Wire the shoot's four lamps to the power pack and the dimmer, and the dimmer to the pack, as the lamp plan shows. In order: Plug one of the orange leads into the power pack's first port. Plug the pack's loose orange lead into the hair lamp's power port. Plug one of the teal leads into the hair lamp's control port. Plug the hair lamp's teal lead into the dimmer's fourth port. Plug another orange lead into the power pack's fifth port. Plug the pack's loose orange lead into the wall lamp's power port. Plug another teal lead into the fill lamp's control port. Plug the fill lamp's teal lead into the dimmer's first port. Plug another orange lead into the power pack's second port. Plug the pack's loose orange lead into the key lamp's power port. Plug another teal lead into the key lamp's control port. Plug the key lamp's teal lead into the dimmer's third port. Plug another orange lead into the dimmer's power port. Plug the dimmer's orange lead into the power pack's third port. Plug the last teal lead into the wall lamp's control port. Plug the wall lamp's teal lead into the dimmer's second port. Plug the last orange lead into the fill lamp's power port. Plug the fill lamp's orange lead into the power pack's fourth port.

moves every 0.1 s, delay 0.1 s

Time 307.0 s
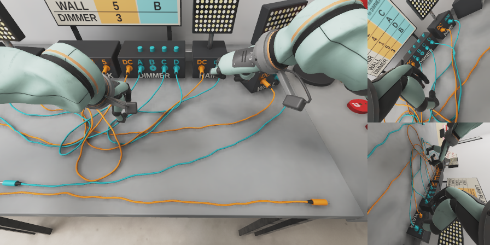C552 R526564331515582555403500525008t515524590i515554591m506536562e609553280 L465582321500600500495500400011t514477590i514444591m505463562e398519275 E500534

B466560500
B467559501
B469557501
B470555500
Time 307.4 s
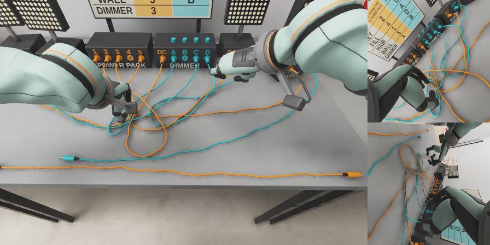C552 R527564331515582555403500526008t515524590i515554591m506536562e609554280 L465582321500600500496500400011t514477590i514444591m505463562e398520276 E500534

B472551500
R501499499 B474547500
B477542500
B480536500
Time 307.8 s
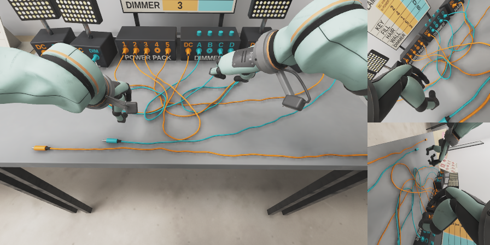C552 R527564331515582555403501526008t515524590i515554591m506536562e609554280 L465582321500600500495500400011t514477590i514444591m505463562e398520275 E500534

B483529500
B487523500
B491516500
B495509500
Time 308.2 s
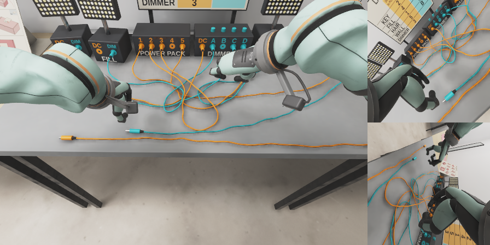C552 R527564332515582555403501526008t515524590i515554591m506536562e607554279 L465582321500600500495500400011t514477590i514444591m505463562e396520275 E500534

hold
hold
hold
hold
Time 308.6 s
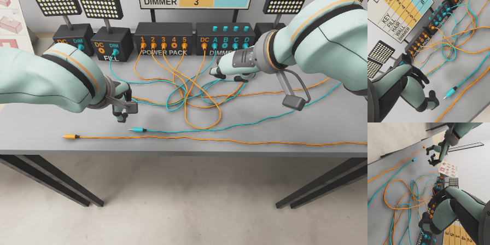C552 R527565331515582555403500526008t515524590i515554591m506536562e606554278 L465582321500600500495500400011t514477590i514444591m505463562e395520274 E500534

hold
hold
hold
hold
L505509498
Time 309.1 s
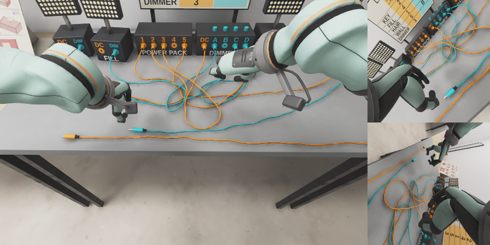C552 R527564331515582555403500526008t515524590i515554591m506536562e606554278 L465582321500600500496500400011t514477590i514444591m505463562e395519274 E500534

L509520497500501500500
L511527497
L511529497500501500500
L507524498
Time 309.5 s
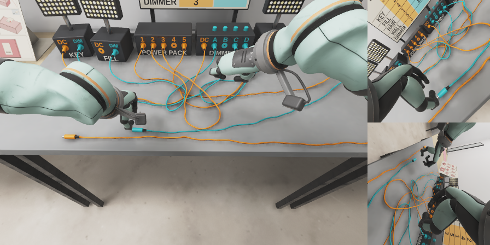C552 R527564331515582555403500526008t515524590i515554591m506536562e606554278 L468590320500600500495500400011t514477590i514444591m505463562e398524278 E500534

L502517498
L500511499
L500507500
L500503503
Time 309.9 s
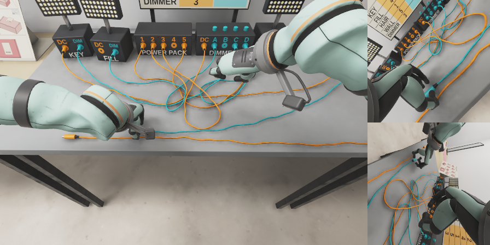C552 R527564331515582555403500526008t515524590i515554591m506536562e606553278 L470599320500600499494499400011t514477590i514444591m505463562e400529281 E500534

L500500506
L501501504
L501504500
L500503499
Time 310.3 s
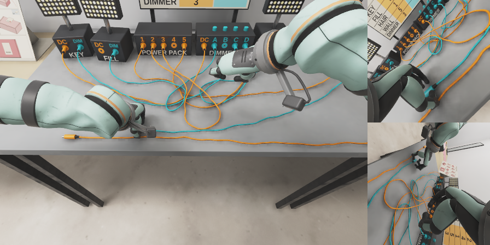C552 R527564331515582555403500526008t515524590i515554591m506536562e606554278 L470601322500600499494499400011t514477590i514444591m505463562e400530282 E500534

hold
Li500500501
Lt500498500i500502501
Lt500496500i500504501
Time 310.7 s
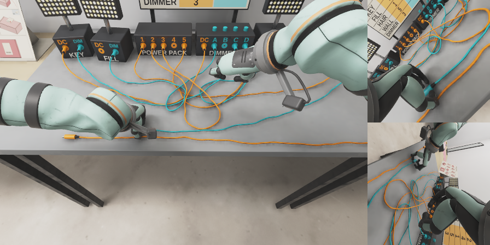C552 R527564331515582555403500526008t515524590i515554591m506536562e606554278 L470602322500600500494500400011t514477590i514444591m505463562e400531282 E500534

hold
Lt500496500i500504501
Li500504501
Li500504501
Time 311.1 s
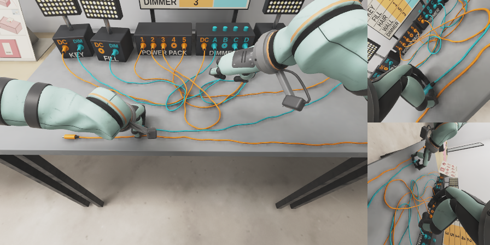C552 R526565331515582555403500526008t515524590i515554591m506536562e606554278 L470602322500600500494500400005t514474590i515448591m505463562e400531282 E500534

Lt501500500
Lt501494497i501507497m500500499
Lt502484491i503515491m500500497
Lt503478486i505519486
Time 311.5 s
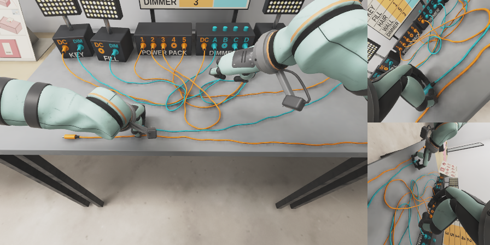C552 R527565331515582555403500526008t515524590i515554591m506536562e606554278 L470602322500600500494500400003t515473590i515452591m505463562e400531282 E500534

Lt503479487m500500497
Lm500500497
Li504519487
Lm500500497
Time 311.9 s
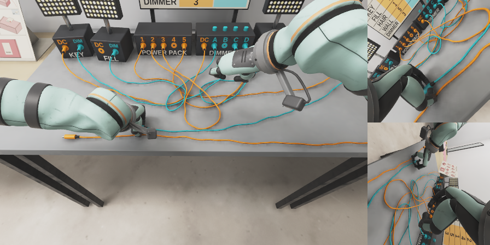C552 R526564331515582555403500526008t515524590i515554591m506536562e606554278 L470602322500600500494500400000t514470589i516453590m505463558e400531282 E500534

hold
hold
L500494499m500500498
L500485499500501500500
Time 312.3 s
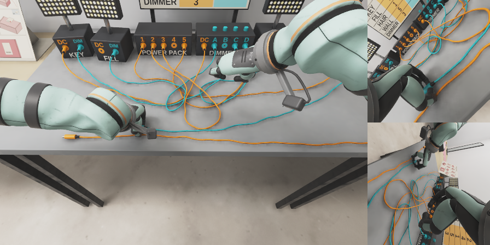C552 R527564331515582555403500526008t515524590i515554591m506536562e606554278 L470602322500600500494500400000t514470589i516452590m505463555e400531282 E500534

L501472500501502500500
L503463501500505500500t503480487i504520486m500499499
L511464505500516500500e499483494
L519470509500528500500e500491497
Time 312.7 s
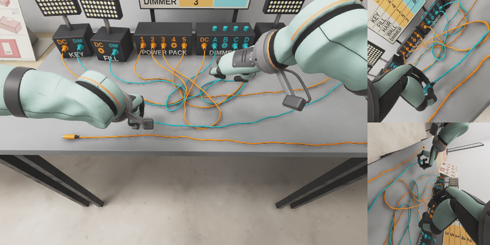C552 R527564331515582555403500526008t515524590i515554591m506536562e606553278 L471591322500600500490500401000t514470589i516452591m506463554e399525279 E500534

L522481512500534500500
L523491514500536499500
L524496514500537499500
L525496513501537499500
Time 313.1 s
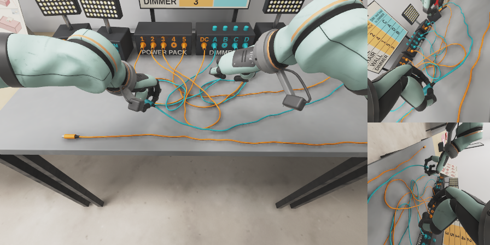C552 R527564331515582555403500526008t515524590i515554591m506536562e606553278 L480583328499600499445499416000t513470589i516452591m505462553e400524280 E500534

L524495513501536499500
L524496513500536499500
L524497512500536499500
L522497511501533499500
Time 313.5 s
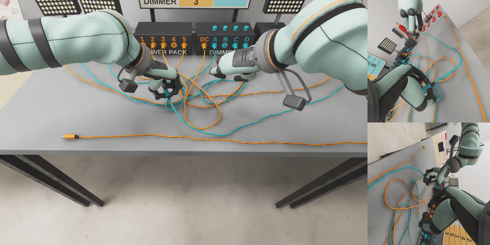C552 R527564331515582555403500526008t515524590i515554591m506536562e606553278 L491581334500600499409499458000t513470589i516452591m505462553e408532286 E500534

L517497508501526499500
L512497504501518500500
L506498501501510500500
hold
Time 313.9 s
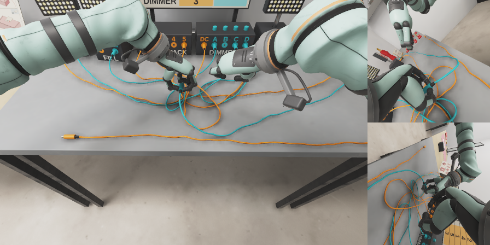C552 R526564331515582555403500526008t515524590i515554591m506536562e606553278 L499580338500600500400500498000t513470589i516452591m505462553e420539292 E500534

hold
hold
hold
L499499499
L498499499
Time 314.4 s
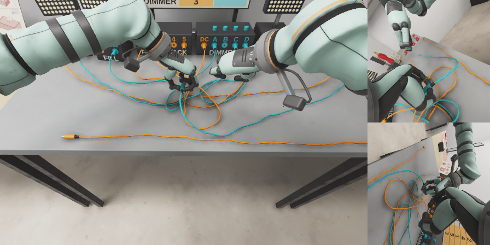C552 R527564331515582555403500526008t515524590i515554591m506536562e606553278 L499580338500600500400500501000t513470589i516452591m505462553e421540292 E500534

hold
hold
hold
B502499500
Lt505480488i505520484m500500499 B509494500
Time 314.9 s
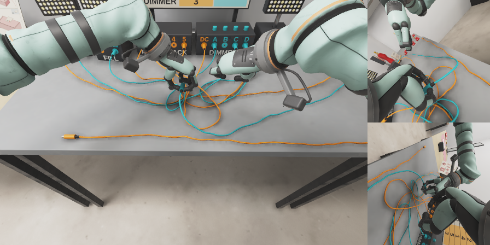C552 R526564331515582555403500526008t515524590i515554591m506536562e606553278 L499581338500600500400500501000t513470589i516452591m505462553e421540292 E500534

B518487500
B527480500
B535474499
B542469499
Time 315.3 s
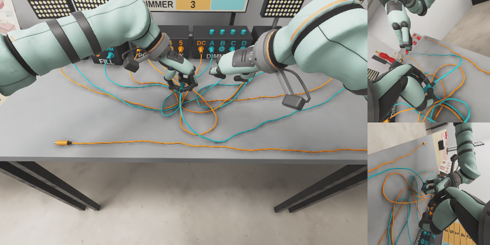C552 R527564332515582555403501526008t515524590i515554591m506536562e607554279 L499581339501600500400501500000t514470589i515452591m506462552e422540294 E500534

B547466499
B550463499
B551462499
B551463499
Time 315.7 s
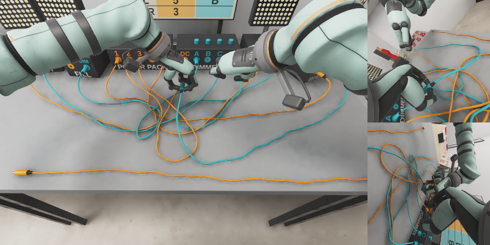C552 R527564331515582555403500526008t515524590i515554591m506536562e606553278 L499581338500600500400500501000t514470589i515452591m506462552e421540293 E500534

B549464499
B545467499
B539472499
B532477500
